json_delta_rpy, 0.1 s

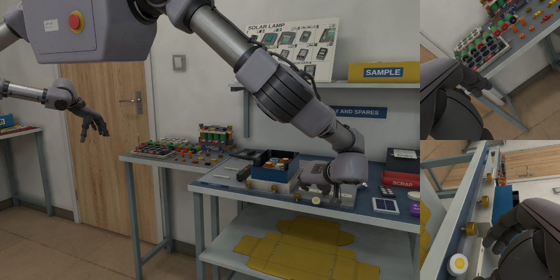R 380 -494 55, 72 2 -69, 14 97 17, 38, tips 15 20 124, 23 73 125, 5 73 125, -11 40 66, -27 38 60. L 275 360 178, 0 0 -100, -100 0 0, 96, tips 15 12 123, 26 -105 124, 5 -106 125, -16 -106 122, -40 -102 103. Base. Camera -596 -663 451, 85 47 -23, 48 -88 -3

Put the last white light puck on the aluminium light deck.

{"right": {"position": {"x": 0.4, "y": -0.4, "z": -4.6}, "rotation": {"roll": 0.0, "pitch": 0.3, "yaw": 0.0}}}
